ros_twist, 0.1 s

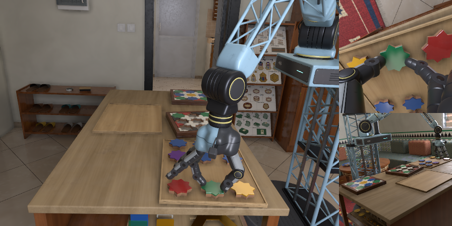R 550 556 41, -1 0 -100, 94 -34 -1, 38, tips 0 -32 175, 30 119 162, 0 30 177, -30 117 163. Base. Camera 680 1173 466, 0 -94 -34, -100 -2 4

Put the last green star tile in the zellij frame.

twist: {linear: {x: 0.000, y: 0.000, z: 0.007}, angular: {x: 0.00, y: 0.00, z: 0.00}}
gripper: {position: 0.021}
thumb: {thumb_x: 0.000, thumb_y: 0.000, thumb_z: 0.000}
index: {index_x: 0.000, index_y: 0.011, index_z: -0.010}
middle: {middle_x: 0.000, middle_y: -0.022, middle_z: -0.004}
ring: {ring_x: 0.000, ring_y: -0.019, ring_z: 0.019}
cmd_vel: {linear: {x: 0.000, y: 0.000}, angular: {z: 0.00}}
